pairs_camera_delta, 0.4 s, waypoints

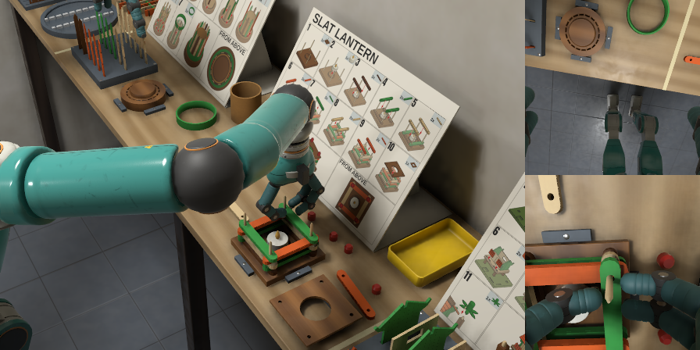R 49 69 1327, 0 77 64, 85 -34 41, 14, tips 0 -17 129, 12 14 131, -12 14 131. L -282 -317 1462, 0 77 64, 63 49 -60, 126, tips 0 75 145, 12 -74 147, -12 -74 147. Base. Camera 953, 0 -77 -64

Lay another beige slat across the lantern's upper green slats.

R: grip=+6 thumb thumb_x=+0 thumb_y=-2 thumb_z=+0 index index_x=+0 index_y=+3 index_z=+0 middle middle_x=+0 middle_y=+3 middle_z=+0 | L: position x=+0 y=+0 z=+0
